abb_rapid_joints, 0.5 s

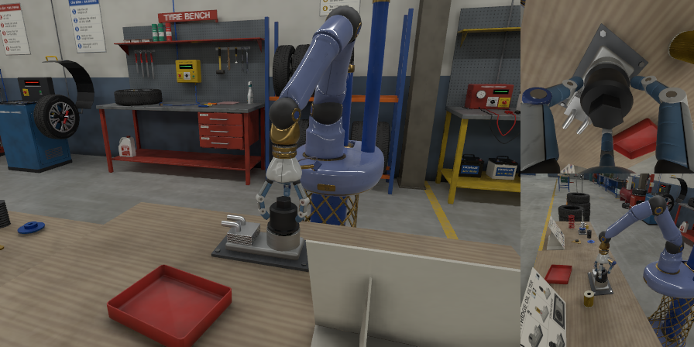R joints -22 37 -33 107 28 44 -34, 508 -29 122, 0 0 -100, 99 13 0, 77, tips 0 -47 146, 41 23 147, -40 23 146. Torso joints 593. Camera 1265 181 475, -90 -32 -30, -34 94 -1
MoveAbsJ [-21.8,36.9,-32.8,107.2,27.6,44.1,-33.5], vmax, fine, tool0;
g_MoveTo 77.4;
Set_thumb [0.0,-47.1,146.3];
Set_index [40.5,22.9,146.9];
Set_middle [-40.3,23.1,146.3];
Set_torso [592.6];

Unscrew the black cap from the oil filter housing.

MoveAbsJ [-32.7,43.3,-48.4,106.9,41.6,49.7,24.0], vmax, fine, tool0;
g_MoveTo 78.3;
Set_thumb [0.0,-47.0,146.3];
Set_index [41.4,22.7,146.9];
Set_middle [-40.2,23.6,146.3];
